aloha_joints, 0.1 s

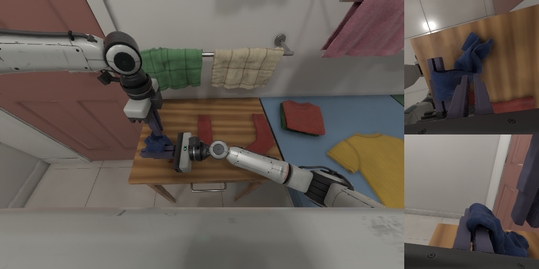R joints 34 20 -72 97 105 -22 111, 352 201 897, 3 99 -14, 100 -3 0, 4. L joints 104 39 -107 110 98 -79 154, 423 156 937, 0 0 -100, 100 -7 0, 10. Torso joints 371. Base. Head 0 56. Camera 141 0 1327, 56 0 -83, 0 -100 0
[1.816, 0.686, -1.868, 1.920, 1.704, -1.378, 2.692, 0.08, 0.589, 0.346, -1.256, 1.690, 1.837, -0.376, 1.943, 0.03, 0.371, 0.000, 0.000, 0.000, 0.000, 0.978]

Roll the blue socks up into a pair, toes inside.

[1.817, 0.686, -1.868, 1.923, 1.703, -1.377, 2.694, 0.15, 0.590, 0.345, -1.256, 1.689, 1.837, -0.376, 1.943, 0.00, 0.371, 0.000, 0.000, 0.000, -0.001, 0.975]
